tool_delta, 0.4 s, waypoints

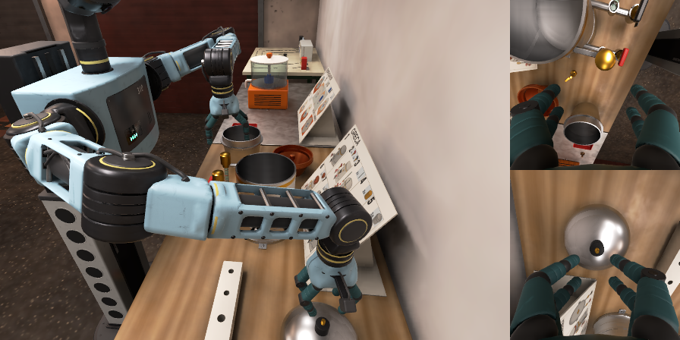R 129 513 319, 1 100 0, -100 1 -7, 41, tips 19 -29 131, 19 28 131, -19 29 131, -19 -29 131. L -88 379 778, 3 99 10, -99 4 -11, 96, tips 19 57 131, 19 -56 131, -19 -56 131, -19 56 131. Base. Camera 634, -1 55 84, 100 2 0

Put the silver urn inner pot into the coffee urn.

R499500499500500500499t500500500i500500500m500500500r500500500 L401480534496503399502t500500500i500499500m500499500r500501500 B500500500
